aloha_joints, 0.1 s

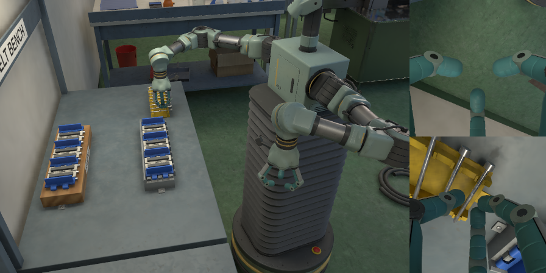R joints 88 56 -92 89 -124 104 100, 521 -376 67, 0 0 -100, 17 99 0, 12, tips 0 -25 147, 7 4 147, -8 5 147. L joints 123 79 -108 119 -121 124 -129, 361 418 192, 0 1 -100, -58 -81 -1, 36, tips 0 26 132, 23 -13 132, -22 -13 132. Torso joints 368. Base. Camera 847 1094 942, -28 -77 -58, -94 35 -1
[2.145, 1.380, -1.884, 2.077, -2.115, 2.158, -2.247, 0.25, 0.000, 0.026, 0.132, 0.023, -0.013, 0.132, -0.022, -0.013, 0.132, 1.537, 0.979, -1.604, 1.560, -2.163, 1.822, 1.747, 0.08, 0.000, -0.025, 0.147, 0.007, 0.004, 0.147, -0.008, 0.005, 0.147, 0.368, 0.000, 0.000, 0.000]

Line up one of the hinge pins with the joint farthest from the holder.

[2.145, 1.380, -1.884, 2.077, -2.115, 2.158, -2.247, 0.25, 0.000, 0.027, 0.132, 0.023, -0.013, 0.132, -0.022, -0.013, 0.133, 1.528, 0.975, -1.602, 1.551, -2.165, 1.811, 1.748, 0.08, 0.000, -0.025, 0.147, 0.007, 0.005, 0.147, -0.008, 0.005, 0.147, 0.368, 0.000, 0.000, 0.000]
